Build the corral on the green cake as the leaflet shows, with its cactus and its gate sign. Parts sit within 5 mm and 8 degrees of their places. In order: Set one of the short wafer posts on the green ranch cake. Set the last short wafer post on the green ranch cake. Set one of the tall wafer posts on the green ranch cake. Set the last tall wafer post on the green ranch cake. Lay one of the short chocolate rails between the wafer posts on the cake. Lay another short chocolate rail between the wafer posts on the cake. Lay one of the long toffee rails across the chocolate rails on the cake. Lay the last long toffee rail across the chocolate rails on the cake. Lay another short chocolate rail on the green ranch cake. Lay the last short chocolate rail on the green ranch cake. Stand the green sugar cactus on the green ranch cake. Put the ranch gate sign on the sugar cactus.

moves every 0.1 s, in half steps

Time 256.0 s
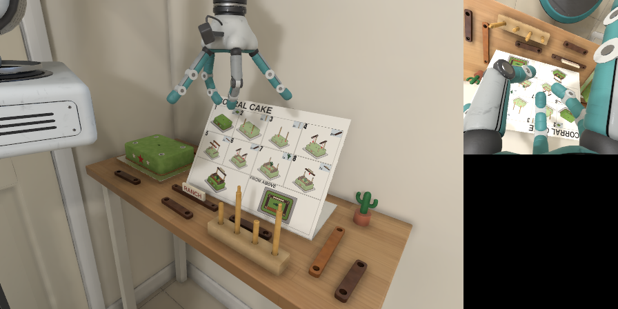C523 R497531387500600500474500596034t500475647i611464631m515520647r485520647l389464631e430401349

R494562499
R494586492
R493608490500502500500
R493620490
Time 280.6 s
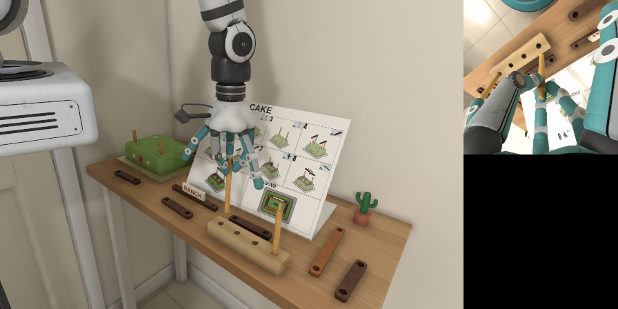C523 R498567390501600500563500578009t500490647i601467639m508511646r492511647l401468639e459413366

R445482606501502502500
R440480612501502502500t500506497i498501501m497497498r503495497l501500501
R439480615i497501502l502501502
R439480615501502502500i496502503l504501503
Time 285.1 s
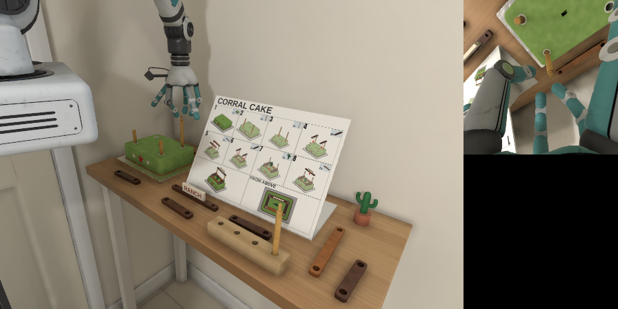C523 R460560476501600501567499574034t500475647i611464631m515520646r485521647l389464631e439426403

R548496406500498500500
R555502391498496501500
R559504386497496499500
R559504386499496498500
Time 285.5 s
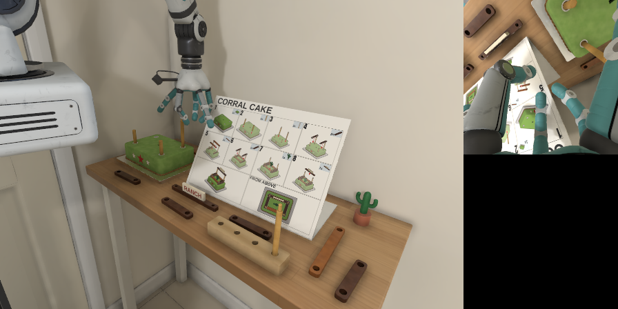C523 R473560452500600500565500576034t500475647i612463629m515520646r485521647l388463630e444419393

R559506386500496500500
R559506386500496500500
R560506388499494498500
R560506388499494498500
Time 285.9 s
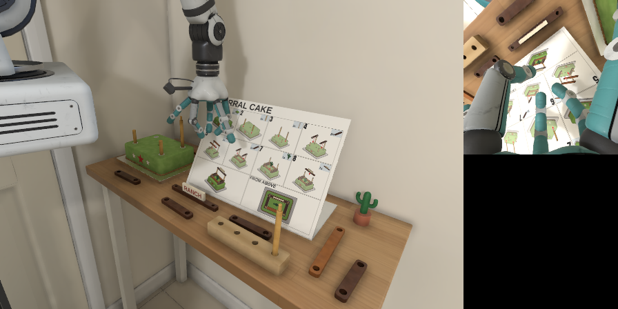C523 R486561428500600501562499579034t500475647i612463629m515520646r485521647l388463630e450415382

R562508387
R562506387499496498500
R561508385497494499500
R560508388
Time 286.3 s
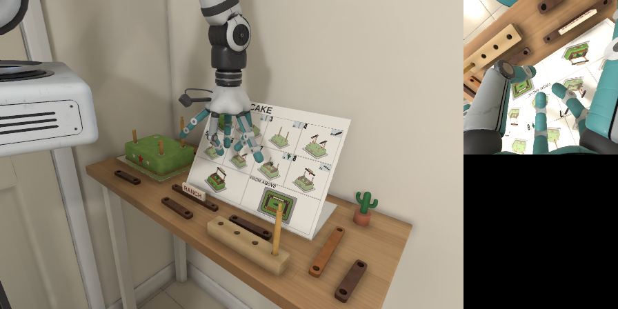C523 R500563404500600501559499581034t500475647i612463629m515520646r485521647l388463630e457414372

R560508388499496498500
R562508387499496498500
R562508387500496500500
R561508390500496500500
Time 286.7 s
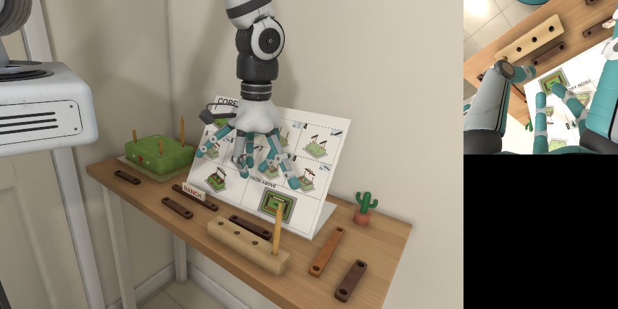C523 R513565380500600501556499583034t500475647i612463629m515520646r485521647l388463630e465415361

R555508401497496499500
R546510417497496499500
R532514443
R520514465
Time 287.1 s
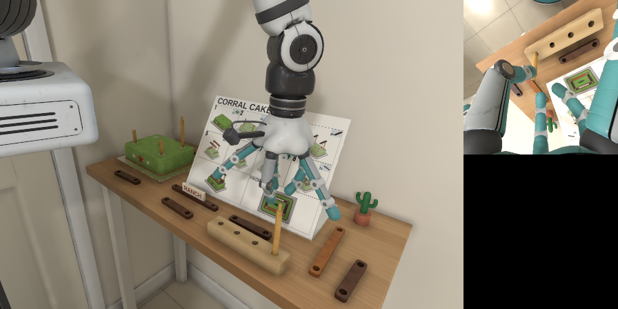C523 R523568362499600501554499584034t500475647i612463629m515520646r485521647l388463630e472418353

R507508486
R502502496
hold
hold
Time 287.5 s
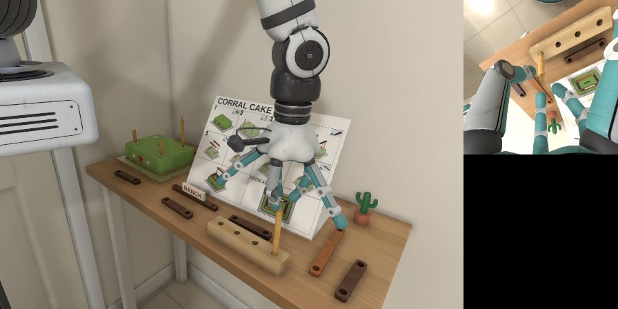C523 R524569360500600500554500584034t500475647i612463629m515520646r485521647l388463630e473419352

hold
hold
R497514499t500504500m498498500r502497500
R497530499500498500500t500506500m497497500r503496500
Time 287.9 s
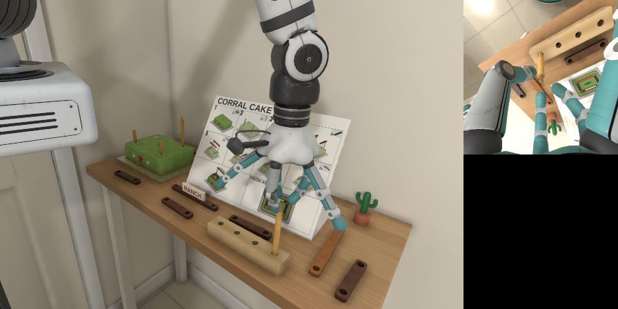C523 R524572360500600500554500584031t500477647i612463629m514520646r486520647l388463630e474420352

R497536499t500506500m497496500r503496500
R499534498t500506500m497496500r503495500
R499524498t500506500m497496500r503495500
R497512499t500506500m497496500r503495500
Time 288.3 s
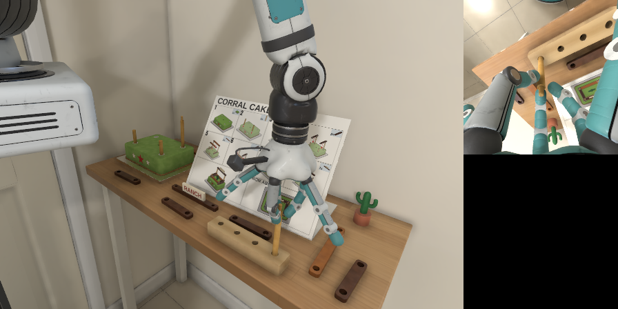C523 R524578361500600500554500584018t500485647i612463629m511515647r490514647l388463630e479424353

Rt500506500m497496500r503495500
R497500499t500506500m497496500r504495500
Rt500506500m497496500r504495500
Rt500502499m499499500r502498499
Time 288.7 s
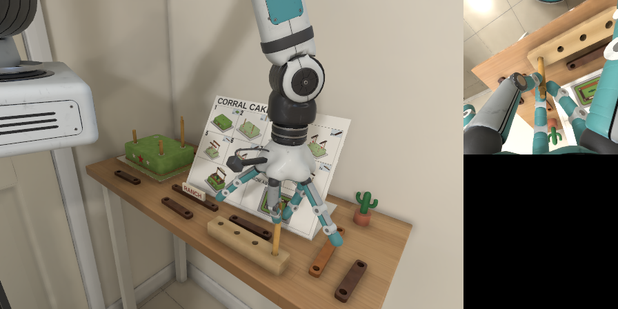C523 R524578361500600500554500584010t500490648i612463629m509512648r492511648l388463630e479424353

Rt500505496i499501502m498497497r503496496
Rt500507495i496501503m497495496r504494495l504501503
R499496498i494502505r504495496l506502506
R499490498i494502505l506502505
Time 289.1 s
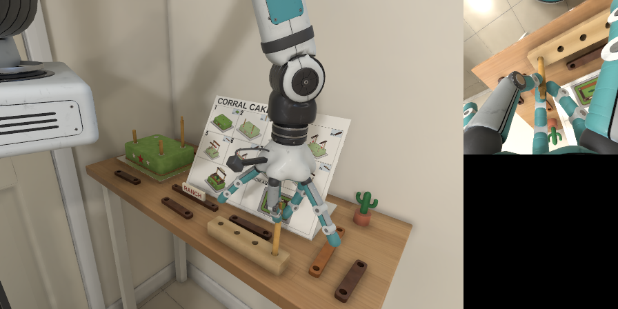C523 R524578361500600500554500584009t500491647i608465633m509512646r492510647l392465633e479424353

R498482497i494502505m497496498l506502505
R498478497i494502505l506502505
R499474498i494502504l506502505
R498472501i494502504l504501503
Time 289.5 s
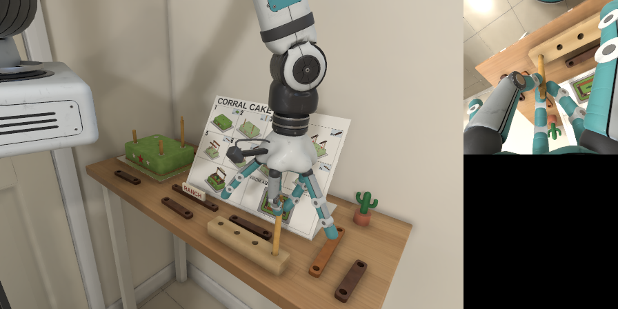C523 R524573360500600500554500584009t500491647i601467638m509512647r492511647l399467639e476422353

R494470509i494502504r503495497l500501500
R486472519i494502504l499500499
R474478537500498500500
R460482555500496500500
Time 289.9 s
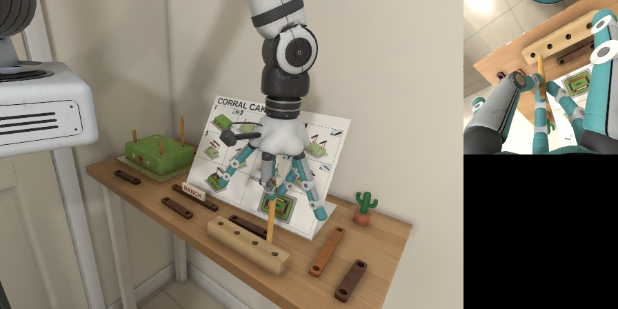C523 R520568367500600500553500585009t500491647i595469642m508512647r492510647l402468641e471418354

R448484578500494500500
R438486591500494500500
R434486599500494500500
R430486601502494499500
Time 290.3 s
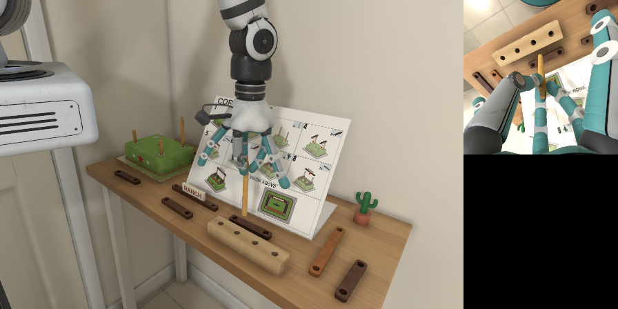C523 R508566384500600499550500587009t500491647i594469643m508512647r492510647l402468641e463414363

R430488601503494501500
R430488601501494502500
R432486603501494502500
R432486603503494501500
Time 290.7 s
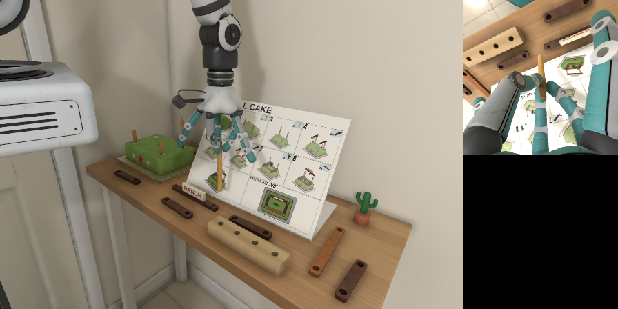C523 R493563407501600499546500589009t500491647i594469643m508512647r492510647l402468641e454413373

R430486601503494501500
R430486601501494502500
R432486603501494502500
R432488603501494502500
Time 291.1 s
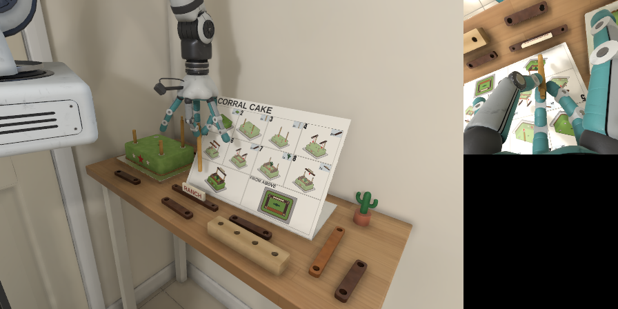C523 R476560432501600499541500591009t500491647i594469643m508512647r492510647l402468641e446414382

R432488603501494502500
R432488603503494501500
R432488603503494501500t500506497i499500500m496496497r504496497
R432490603501494502500
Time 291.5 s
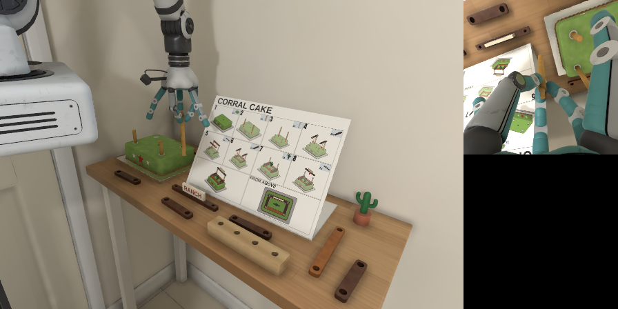C523 R461558455501600499537500593009t500490647i594469643m508512647r492511647l402468641e439417392

R432490603501494502500
R430492601501494502500
R430492601503494501500
R430494601503494501500
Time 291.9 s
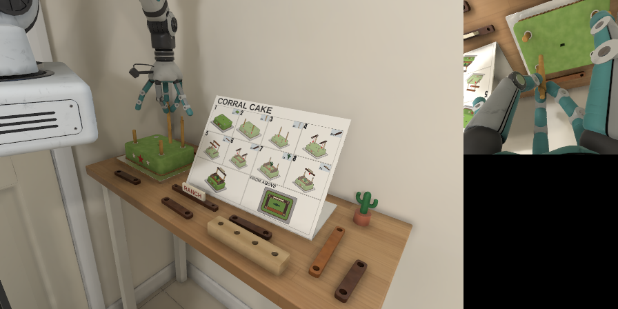C523 R448557475501600500534500594009t500491647i593469643m508512646r492511647l402468641e432424403

R432494600501494502500
R433496597501494502500
R440500587503494501500
R450504574503496501500
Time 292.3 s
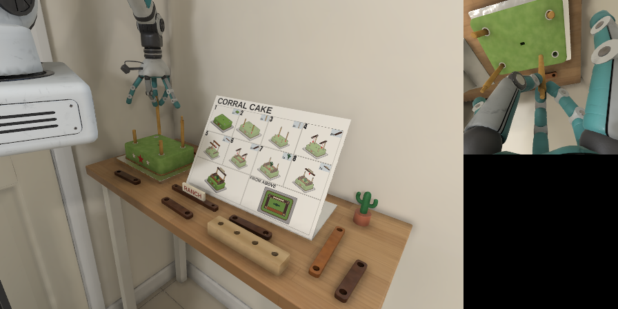C523 R433557499500600500529500596009t500491647i593469643m508512646r492511647l402468641e426435414

R464506550
R478508529500498500500
R491506511
R498500501503498501500
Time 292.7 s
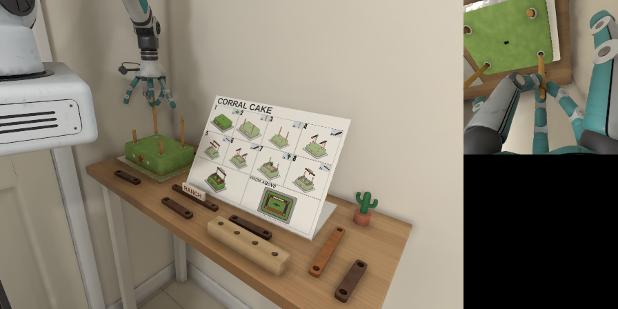C523 R428559505500600499528500596009t500491647i593469643m508512646r492511647l402468641e424442419

R499498496
hold
hold
hold
R499502496505500497500
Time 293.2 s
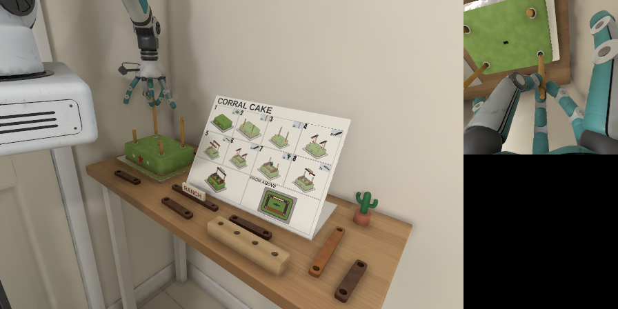C523 R429559505500600500527500596009t500491647i593469643m508512646r492511647l402468641e424441418

R500506493510500493500
R500506493
R499506496
R501512497
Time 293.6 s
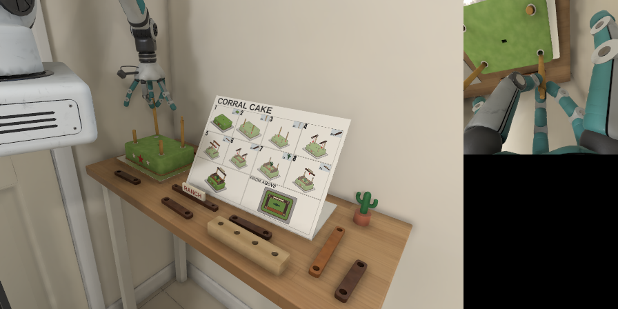C523 R429560505503600505527495596009t500491647i593469643m508512646r492511647l402468641e423440417

R501514497
R501512497
R499512496
R499512496
